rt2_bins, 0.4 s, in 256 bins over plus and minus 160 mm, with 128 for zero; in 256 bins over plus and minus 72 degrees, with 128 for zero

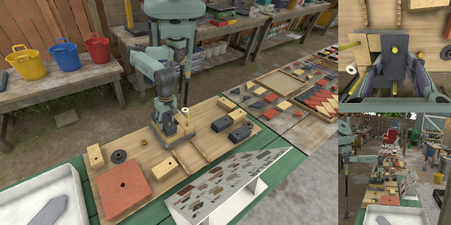R 796 -131 150, 0 0 -100, 42 -91 0, 54. Base. Camera 1303 -182 715, -70 9 -70, 12 99 1

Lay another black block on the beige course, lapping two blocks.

0 128 128 113 128 128 128 161 128 128 128
